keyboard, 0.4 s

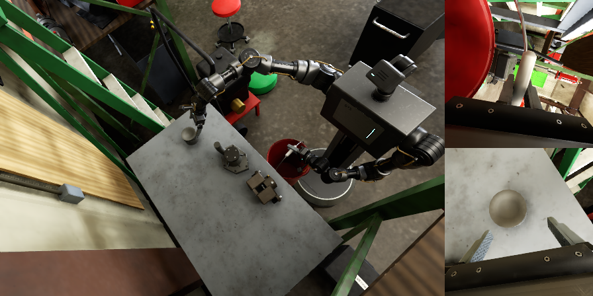R -346 1079 603, -41 90 -15, -34 0 94, 107. L 172 1352 547, -69 26 67, -19 -97 17, 19. Camera 2392, -16 91 39, 98 18 0

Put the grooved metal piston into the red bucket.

R> a11 r7 s18 e1 j1 z3 L> x19
